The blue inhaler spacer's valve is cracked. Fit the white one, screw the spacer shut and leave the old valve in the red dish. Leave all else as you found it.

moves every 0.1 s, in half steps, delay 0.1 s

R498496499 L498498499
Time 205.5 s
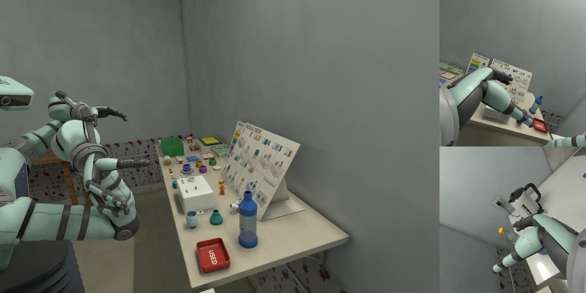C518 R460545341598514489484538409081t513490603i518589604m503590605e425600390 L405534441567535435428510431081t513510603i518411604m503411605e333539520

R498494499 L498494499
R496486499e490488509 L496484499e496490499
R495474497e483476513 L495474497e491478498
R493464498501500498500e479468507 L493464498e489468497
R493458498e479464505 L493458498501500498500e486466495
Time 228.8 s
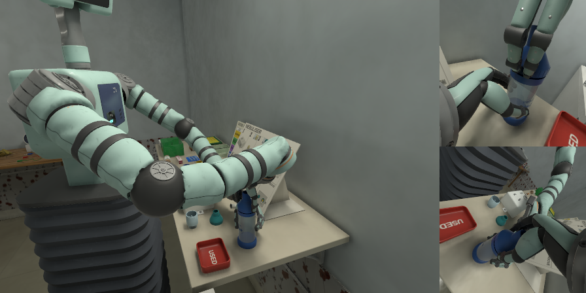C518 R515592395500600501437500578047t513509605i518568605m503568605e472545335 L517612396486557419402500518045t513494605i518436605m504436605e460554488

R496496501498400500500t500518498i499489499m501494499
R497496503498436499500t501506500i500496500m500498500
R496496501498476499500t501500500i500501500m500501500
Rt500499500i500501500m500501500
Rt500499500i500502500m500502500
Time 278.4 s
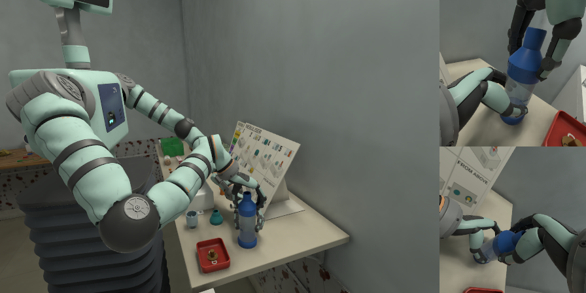C518 R516593395500600501599500486047t510508604i519567605m504568605e460557330 L516612395485557419402500518045t512491605i518434605m504433605e460554487

R498496500498540499500
R498496500498524500500t510520498
hold
Rt511521498i497488498m499492499
hold
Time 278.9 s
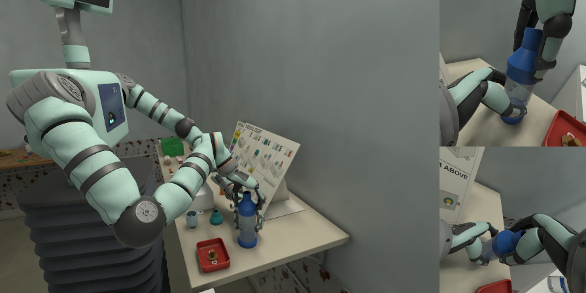C518 R516593396500600500593500463047t508508604i519567606m504568605e459563339 L516612396484557420402500519045t511490604i518434605m504433606e461554487

Rt512521498 L499500502
R498496500
Rt506511499i499494499m500497499
Rt499500500i501500500m500501500
Rt499499500i500501500
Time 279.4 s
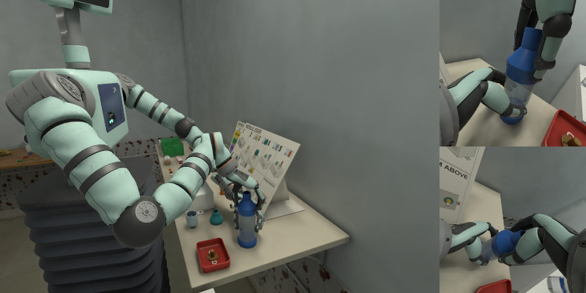C518 R516593395500600500593500463048t509507604i519567605m504567605e460563339 L516612396484557420402500519045t510490604i518434605m504433606e461553487

Rt499499500i500502500m500502500 Lt504472494
Rt500499500i500502500m500502500
Rt500498500i500503500m500503500
Rt502492500i500510500m500510500
Rt504488500i499514500m500514500
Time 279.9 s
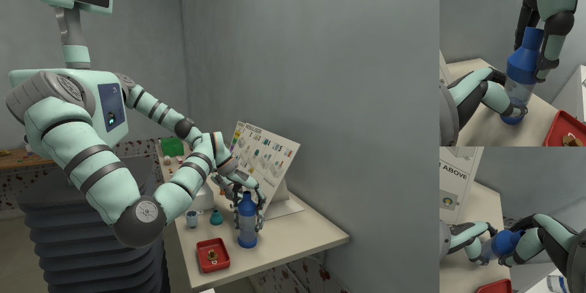C518 R516593395500600500593500463053t508505604i519570605m504570605e460563339 L516612396485557420402500518045t512491604i518434605m504433606e460554487

Rt504489500i499512500m500514500
Rt503494500i499508500
hold
hold
hold
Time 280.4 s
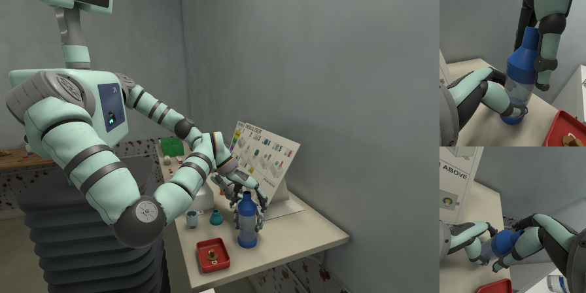C518 R516593395500600500593500462080t512493604i518585606m504586606e460563339 L516612396485557419402500518045t512491604i518434605m504433605e460554487

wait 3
R498496500 Lt501485498i499509499m500506499
R498494500500498500500 Lt499500500i500501500m500501500
R498482500500492500500t501500500 Lt500501500i500499500m500499500
R498466500500482500500 Lt500501500i500498500m500498500
R498452499501476498500 Lt500501500i500498500m500498500
R497444497503474497500 L496496501t500502500i500497500m500497500
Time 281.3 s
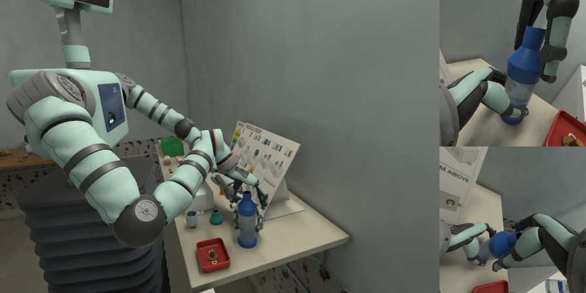C518 R516589395500600500595500469080t513493604i518584606m504586605e460562337 L516612396485557419402500518049t512493604i518432605m504431606e460554487

R498448486512480497500 Lt500507500i500492500m500492500
R501460471521492495500 Lt500511500i500487500m500487500
R500468459529502491500 L499492504t500512499i500488500m500486499
R500476452532508490500 L499488513t501508500i500490500
R501482448533510492500 L501478527m500495500
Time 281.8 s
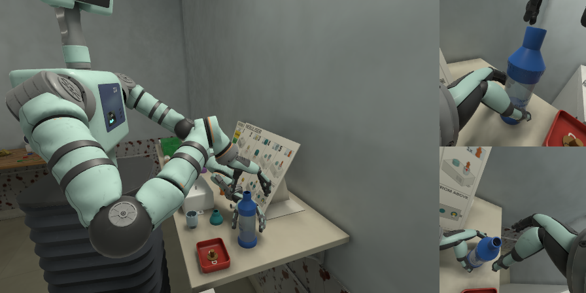C518 R517578390505599515598498481080t513493604i518584606m504586605e456556325 L516612396485557419402500518071t512503604i518420606m504419606e460554488

R501486448535510491500 L505468542
R502488450534510489500 L505456552500500500500
R502490450534510489500 L505442559502500500500
R502494450534510489500 L501424560506500499500
R502498450535510491500 L495410555510502498500
